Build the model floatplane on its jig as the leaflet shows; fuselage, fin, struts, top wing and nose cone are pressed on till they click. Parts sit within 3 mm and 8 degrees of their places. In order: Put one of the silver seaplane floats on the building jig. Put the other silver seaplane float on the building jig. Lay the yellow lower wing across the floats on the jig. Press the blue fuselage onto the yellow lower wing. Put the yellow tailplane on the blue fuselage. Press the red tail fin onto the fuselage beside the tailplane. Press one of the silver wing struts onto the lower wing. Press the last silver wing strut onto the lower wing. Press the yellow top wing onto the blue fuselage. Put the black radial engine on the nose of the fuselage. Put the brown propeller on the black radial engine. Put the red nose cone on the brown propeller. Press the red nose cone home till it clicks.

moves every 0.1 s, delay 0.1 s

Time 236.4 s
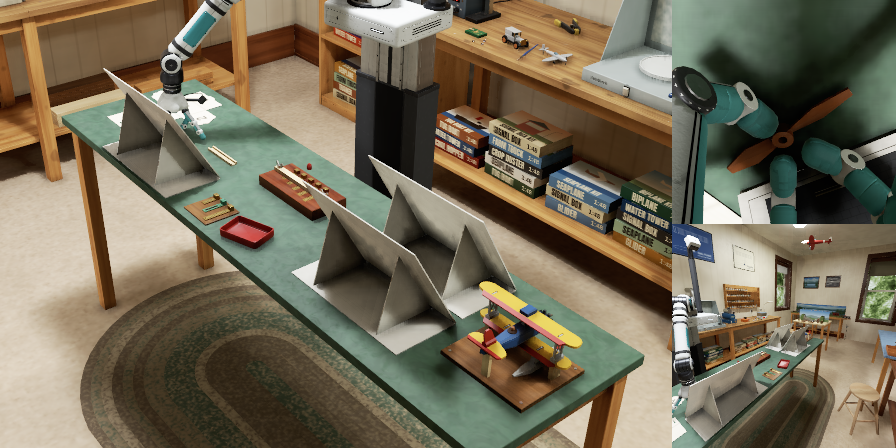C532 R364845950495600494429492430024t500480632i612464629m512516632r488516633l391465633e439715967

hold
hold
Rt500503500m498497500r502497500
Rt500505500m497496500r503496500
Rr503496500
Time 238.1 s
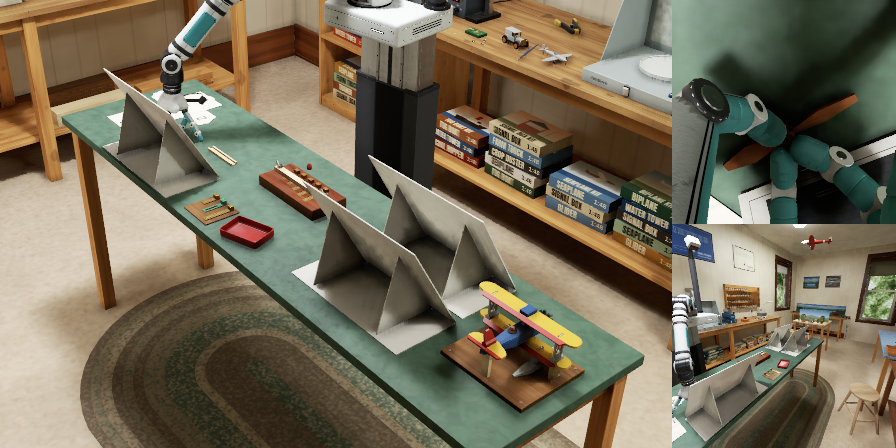C532 R364845950494600494429492430009t500488633i602467637m507510633r493510633l393465635e439715967

R500485499i495501503m497496497l503501502
R502484496500499500500t500505496i495502503m497495497l505502504
R508485490500498501500t500506495i495502503m497495496r504494495l506502504
R513482483499496502500i495502503l506502504
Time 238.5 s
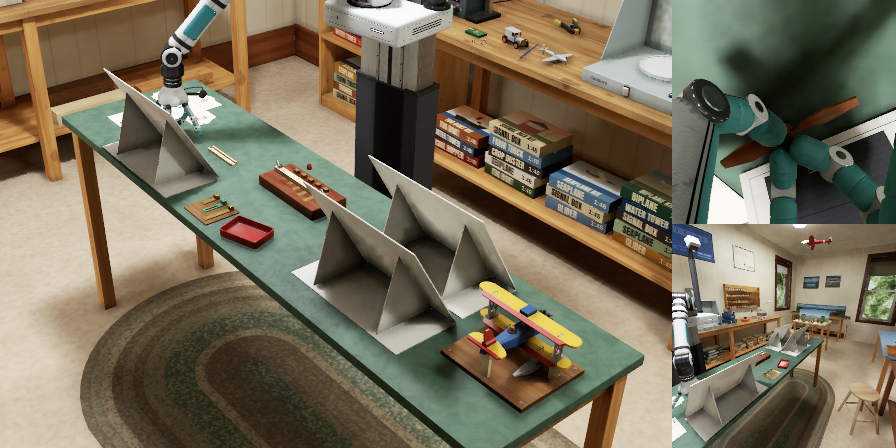C532 R365839949494600494430492429008t500488633i596469641m507510633r492510633l398467638e439709967

R519477477499494502500i495501503
R523472472499493502500i496501502l504501502
R526470468498492503500
R528470467498492504500i498501501r505494495l504501502
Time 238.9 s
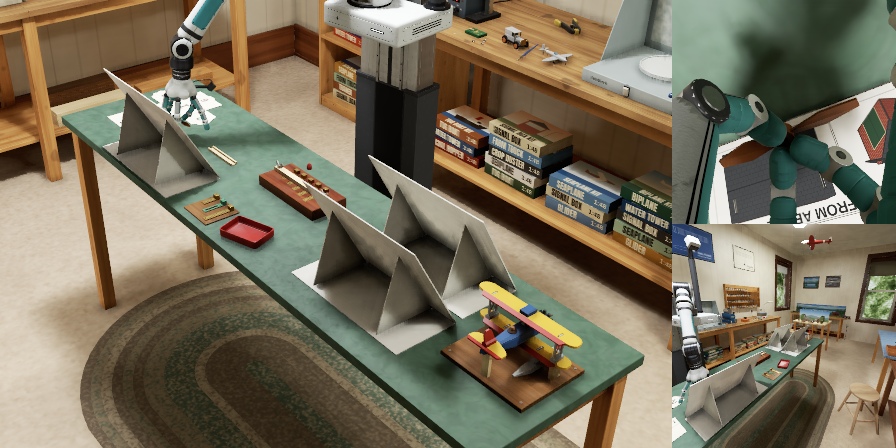C532 R374827939490599492437488423008t500488633i591470644m507510633r492510633l404469642e443694963

R528470467499492503500l504501502
R528470467499492503500
R528470466498492503500l504501502
R528470466498492504500
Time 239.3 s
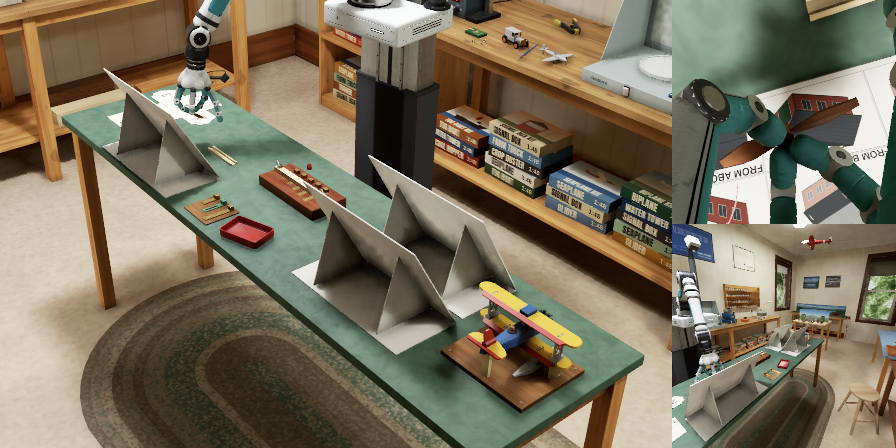C532 R387813925486598488448482416008t500488633i590471645m507510633r492510633l408470644e453677956

R527470467499491504500
R528471467499491504500
R528470467499491504500
R529470468499491504500
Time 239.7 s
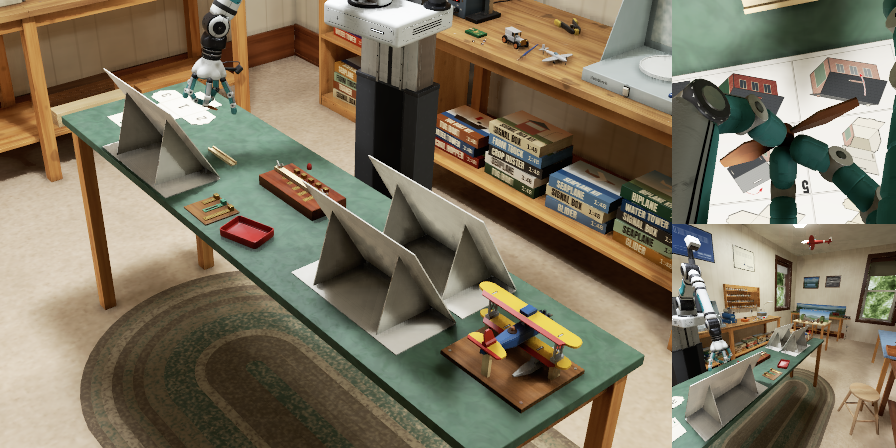C532 R400799911481597484461477411008t500488633i589471645m507510633r492510633l410471645e464663952

R529470469499490505500
R529470469499489506500
R529469470499489507500
R530469471500488507500
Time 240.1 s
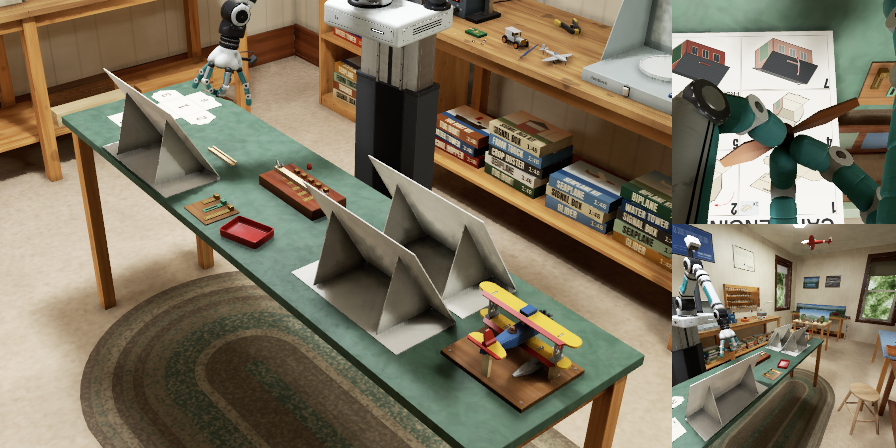C532 R413785897475594479477473406008t500488633i589471645m507510633r492510633l410471645e478652950

R531469471500487507500
R531470471500487508500
R531470472500487509500
R532469473500486510500
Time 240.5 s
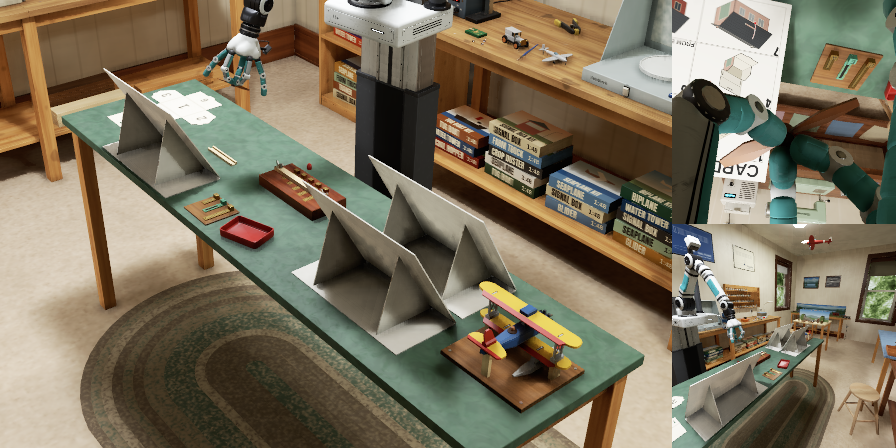C532 R427771885468591474499472404008t500488633i589471645m507510633r492510633l410471645e492644951

R532469475501486510500
R531469476501486511500
R530470477502486511500
R529472479502486511500
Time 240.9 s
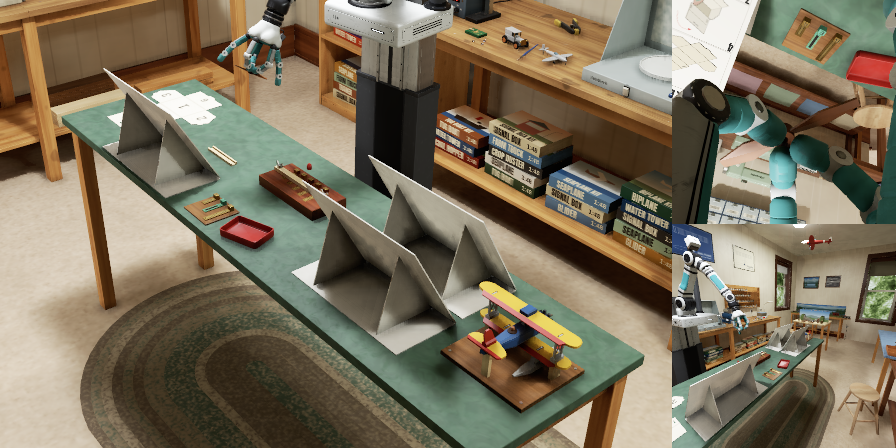C532 R441756874459585467524475406008t500488633i589471645m507510633r492510633l410471645e505637956

R526475481502487511500
R523478484502489510500
R519482487502491508500
R514486490501493507500
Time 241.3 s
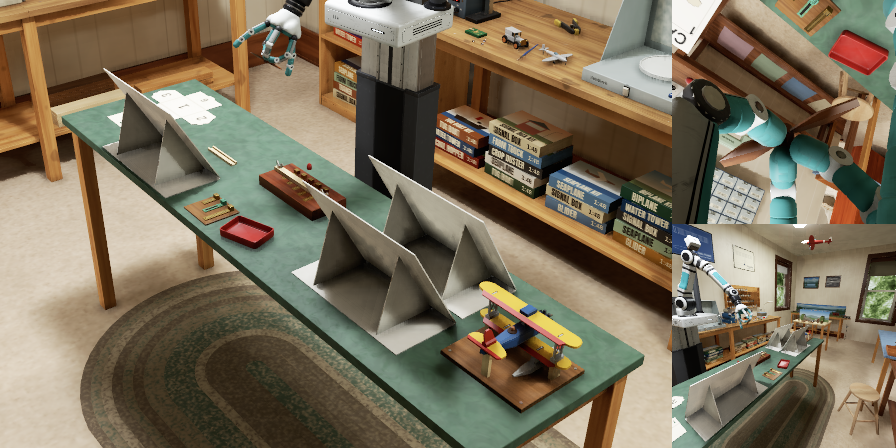C532 R453745867453579462544483412008t500488633i589471645m507510633r492510633l410471645e513634960

R509492493501495505500
R503497497
R499500499
hold
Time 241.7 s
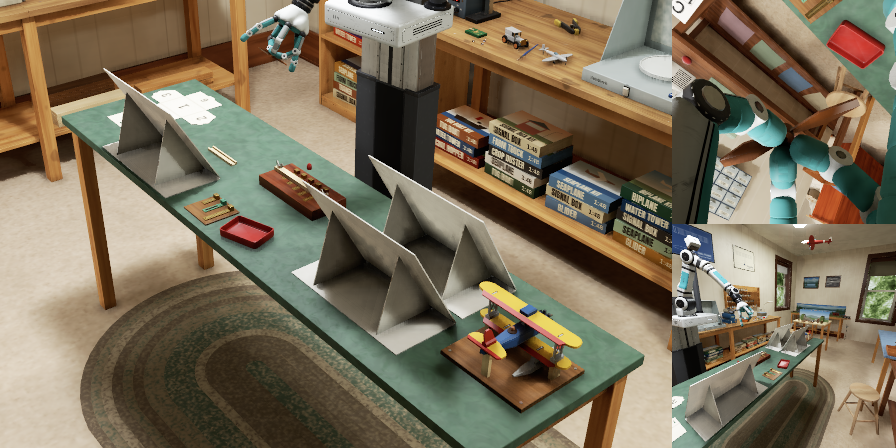C532 R457742865450577460550487414008t500488633i589471645m507510633r492510633l410471645e516633962

hold
hold
hold
R498501500
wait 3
B500501500
B499504500
B499509500
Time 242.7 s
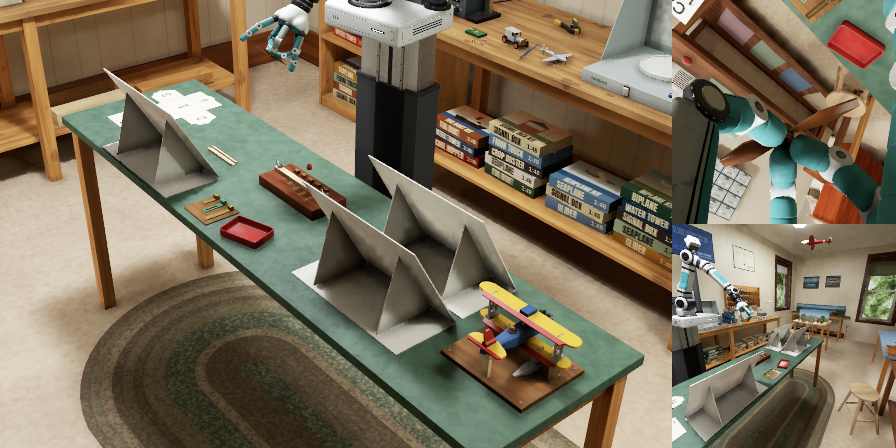C532 R456742865450577460550487414008t500488633i589471645m507510633r492510633l410471645e516633962

B498514500
B497519500
B497523500
B496527500
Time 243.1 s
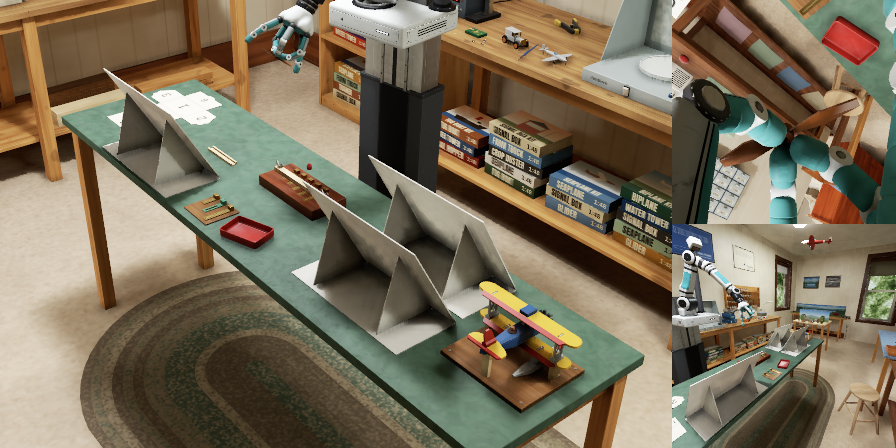C532 R461742862451577460550487414008t500488633i589471645m507510633r492510633l410471645e521633959

B496532500
B495536499
B495539499
B494542500
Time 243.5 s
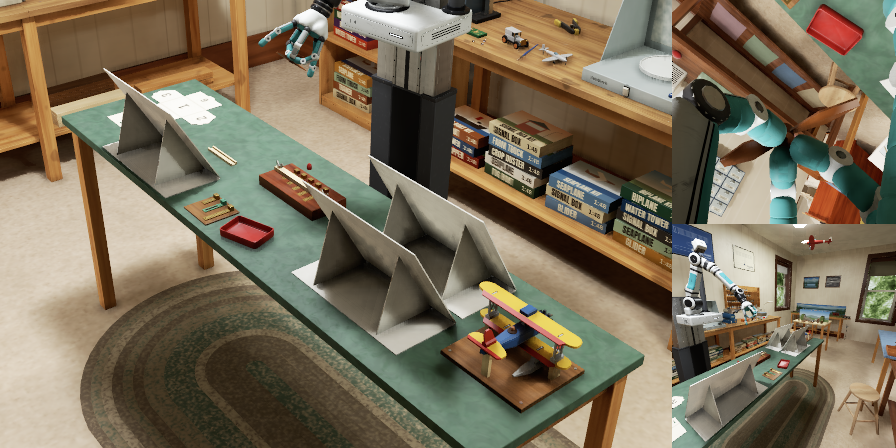C532 R472742854450577460550487414008t500488633i589471645m507510633r492510633l410471645e531633951

B493546500
Rt500507495m497496497r505494494 B493549500
B493552500
B493554499
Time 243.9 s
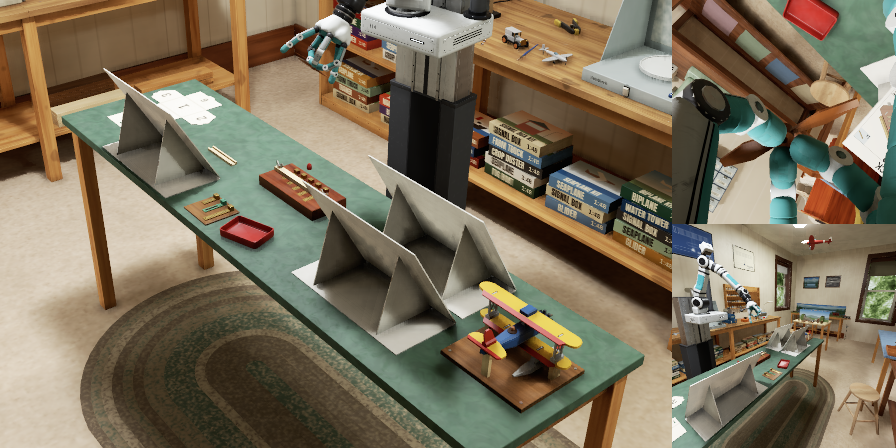C532 R488742842450577460550487414008t500488633i589471645m507510633r492510633l410471645e548633940

B492556499
B492557500
B492558500
B492559499
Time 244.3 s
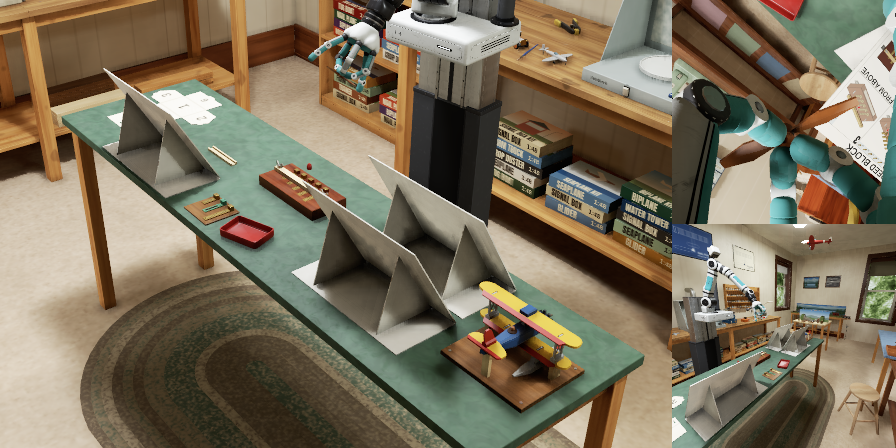C532 R508742828450577460550487414008t500488633i589471645m507510633r492510633l410471645e567633925

B492559499
B492559500
B491559500
B491559499
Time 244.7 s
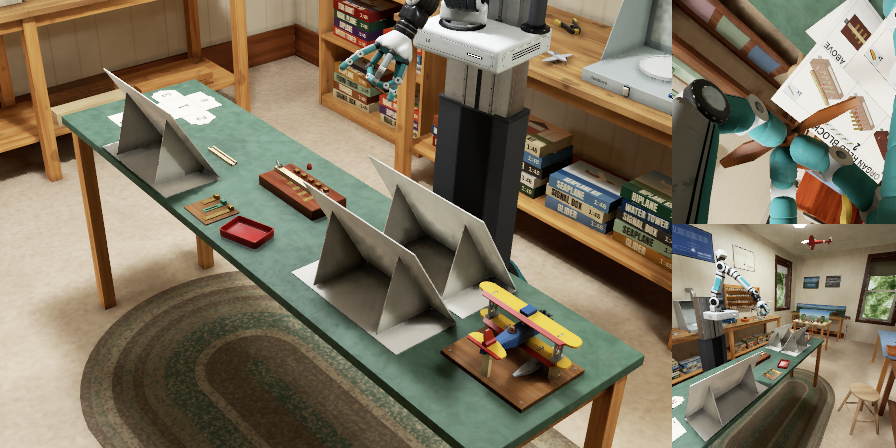C532 R528742813450577460550487414008t500488633i589471645m507510633r492510633l410471645e588633910

B493557499
B494555499
B494554499
B493552499
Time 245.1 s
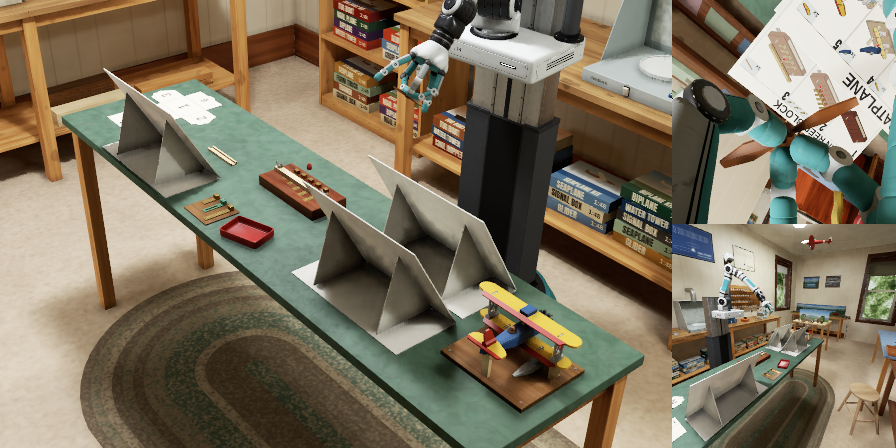C532 R550742796450577460550488414008t500488633i589471645m507510633r492510633l410471645e609632896

B493549500
B493545500
B493542500
B493539500
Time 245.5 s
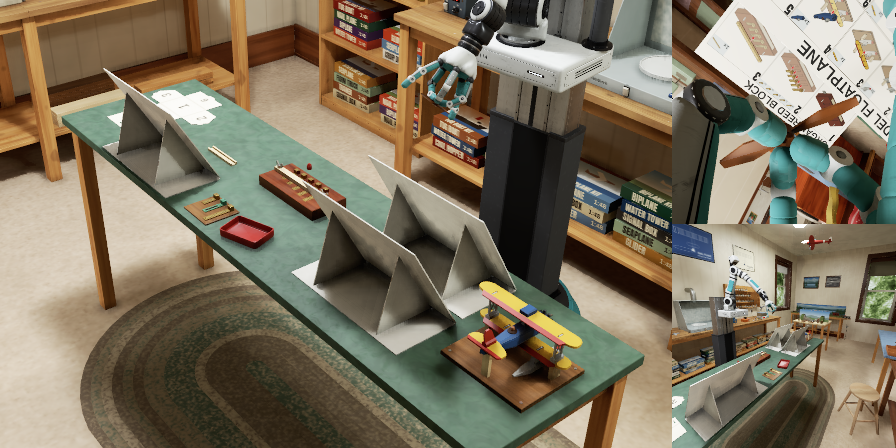C532 R566741785450577460549487414008t500488633i589471645m507510633r492510633l410471645e627632885

B494536500
B496532500
B497528501
B498523501
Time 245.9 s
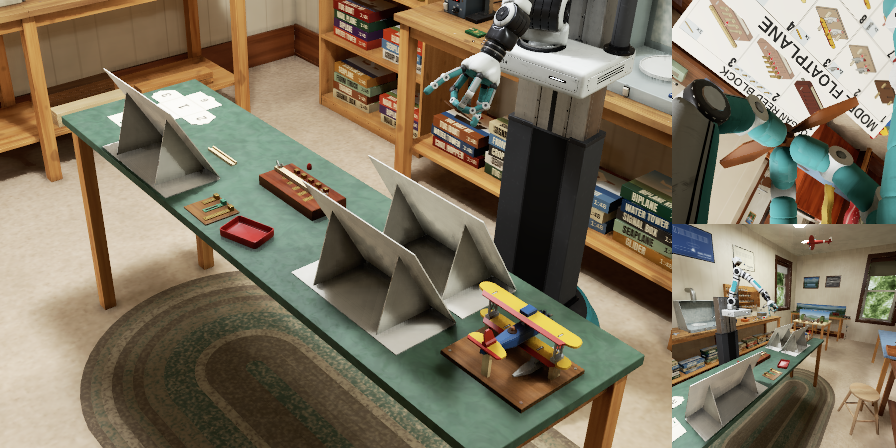C532 R579742776450577460549487414008t500488633i589471645m507510633r492510633l410471645e640632876

B499518501
B499513500
B499509500
B500505500
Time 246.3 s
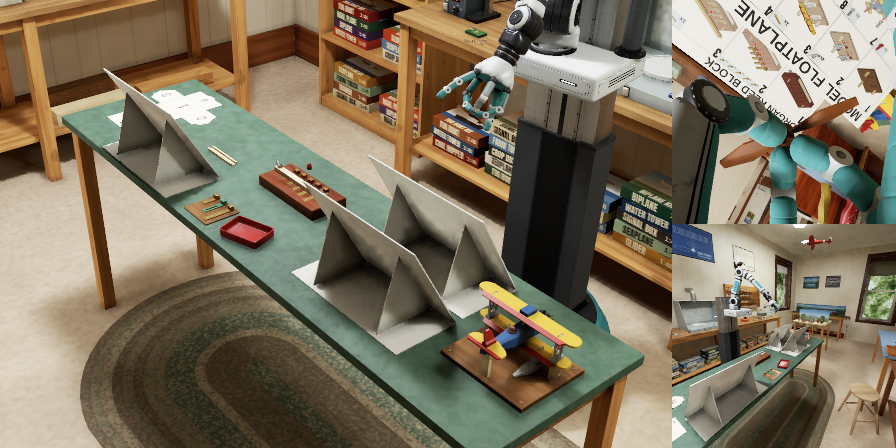C532 R585742771450577460549487414008t500488633i589471645m507510633r492510633l410471645e647632871

hold
hold
hold
hold
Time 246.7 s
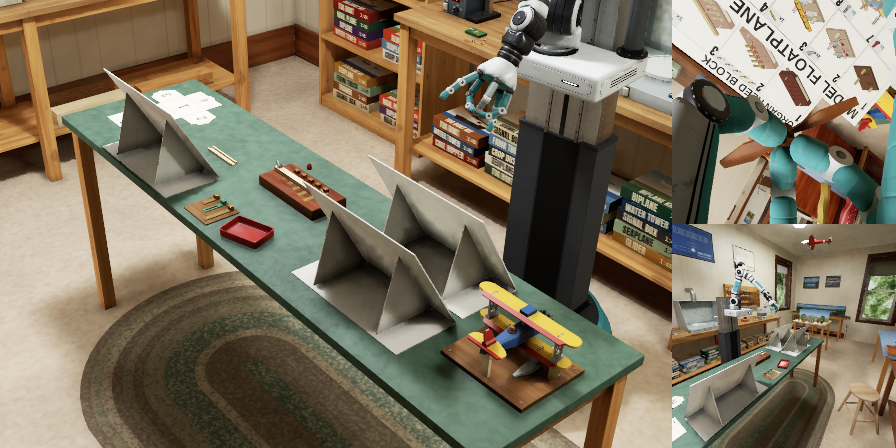C532 R587742770450577460549487414008t500488633i589471645m507510633r492510633l410471645e648632870

R498502500
R498505500e500505498
R498510500e501510499
R499514500e501515499
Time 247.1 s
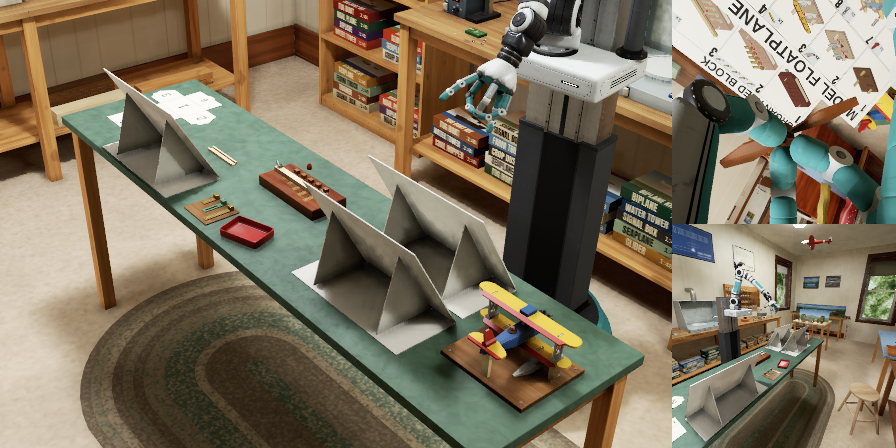C532 R587743770450577460549487414008t500488633i589471645m507510633r492510633l410471645e648633870

R499517500e501518499
R498521500e500521497
R498526500e499522495
R498526500e499522495
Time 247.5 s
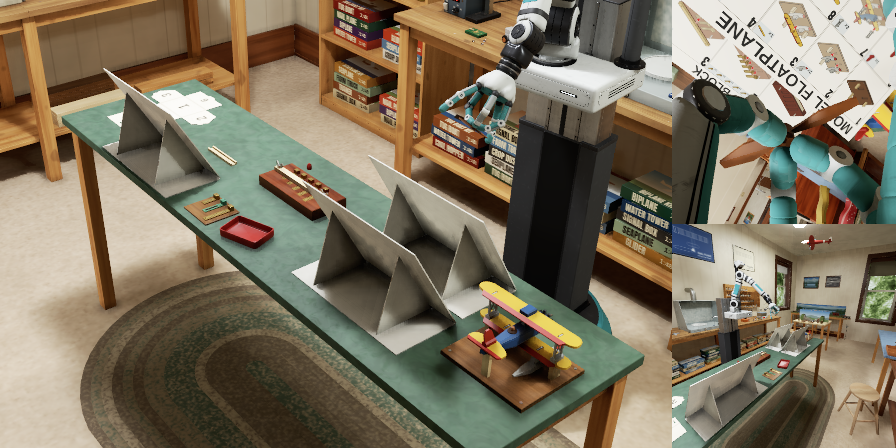C532 R587752770450577460549487414008t500488633i589471645m507510633r492510633l410471645e648640870

R498522500e500521497
R498520500e500520499
R498520500e500521498
R498521500e500521498
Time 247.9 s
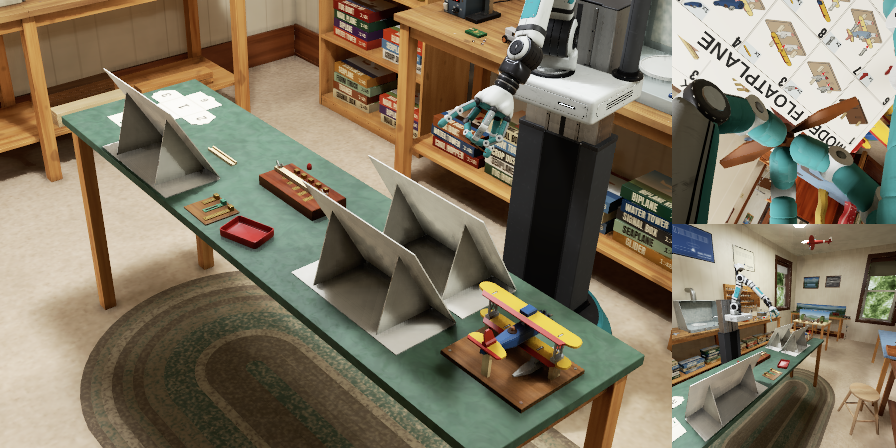C532 R587762770450577460549487414008t500488633i589471645m507510633r492510633l410471645e647649869

R499520500e501521499
R499521500e501521499
R498522500e500521498
R498521500e500521498
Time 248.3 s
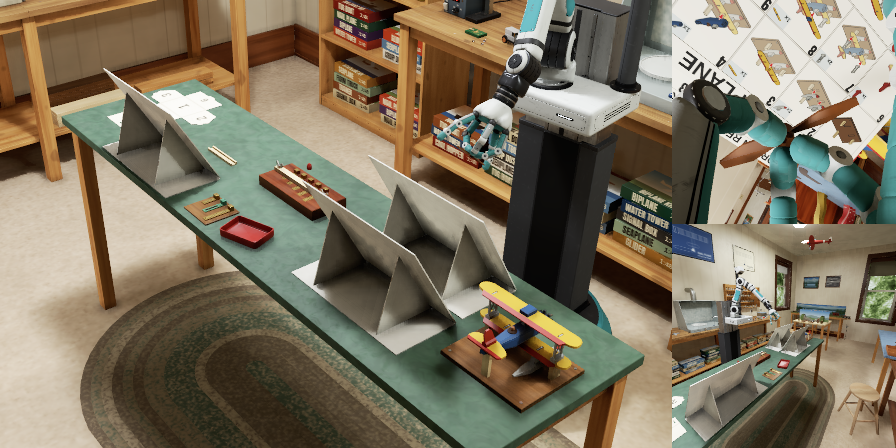C532 R587771770450577460549487414008t500488633i589471645m507510633r492510633l410471645e647658869

R498520500e501521499
R499521500e501521499
R498521500e500521499
R498521500e500521498
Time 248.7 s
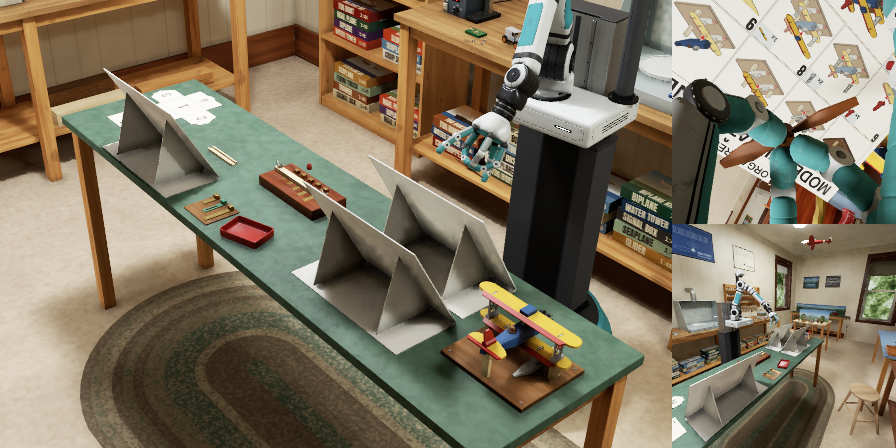C532 R587780770450577460549487414008t500488633i589471645m507510633r492510633l410471645e647667869

R498520500e500521499
R499521500e501521499
R499521500e500521499
R499521501e500521498
